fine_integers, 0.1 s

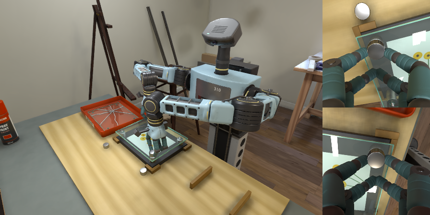R 329 -221 81, -1 0 -100, -98 -17 0, 20, tips 19 -18 130, 19 18 131, -19 4 126, -19 -5 126. L 476 2 82, -1 0 -100, -26 -97 0, 20, tips 18 18 130, 19 -19 131, -19 -4 126, -19 5 126. Base. Camera 871 495 613, -58 -67 -47, -75 66 -2
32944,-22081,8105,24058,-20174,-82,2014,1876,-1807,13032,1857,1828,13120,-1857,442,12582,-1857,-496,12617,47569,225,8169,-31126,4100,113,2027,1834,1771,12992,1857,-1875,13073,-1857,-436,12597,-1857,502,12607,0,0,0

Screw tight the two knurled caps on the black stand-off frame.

33263,-22134,8039,22421,-22019,83,518,1815,1531,11161,1857,-2777,9620,-1857,-2596,10185,-1857,2573,10216,47548,199,8216,-31141,4058,103,569,1802,-1447,11232,1657,2724,9673,-1857,2606,10190,-1857,-2563,10206,-1,-5,0
